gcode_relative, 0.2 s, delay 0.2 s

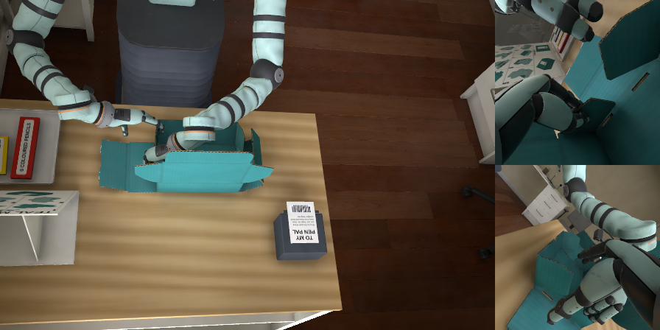R 461 -79 100, 5 38 -92, -2 93 38, 81, tips 13 -10 103, 18 89 104, 4 89 105. L 559 -43 55, 27 0 -96, -1 100 0, 0, tips 13 -32 104, 17 -42 105, 6 -42 105. Base. Camera 1066 -65 1221, -40 21 -89, 7 98 19

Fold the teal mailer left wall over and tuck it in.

T1 G91 G1 X0.2 Y-9.0 Z-8.6 A3.0 B0.6 C0.1 S80.6
T2 G91 G1 X0.0 Y-0.3 Z0.0
